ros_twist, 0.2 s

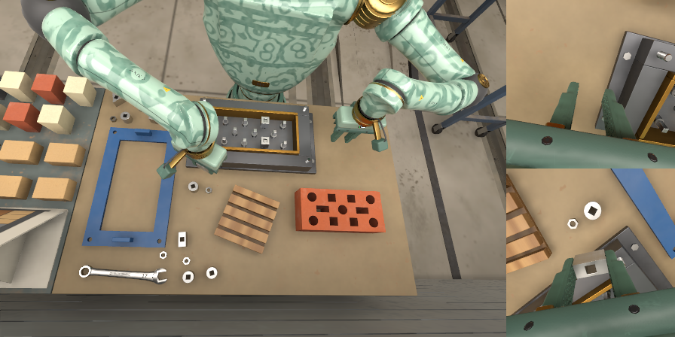R 508 -119 109, 1 0 -100, -35 -94 -1, 37. L 357 241 109, 1 0 -100, 12 -99 0, 31. Base. Camera 697 -24 691, -33 5 -94, -15 98 10

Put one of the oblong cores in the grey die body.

right_twist: {linear: {x: -0.268, y: 0.105, z: 0.004}, angular: {x: 0.02, y: 0.00, z: 0.91}}
right_gripper: {position: 0.029}
left_twist: {linear: {x: 0.000, y: 0.000, z: 0.000}, angular: {x: 0.00, y: 0.00, z: 0.00}}
left_gripper: {position: 0.031}
cmd_vel: {linear: {x: 0.000, y: 0.000}, angular: {z: 0.00}}
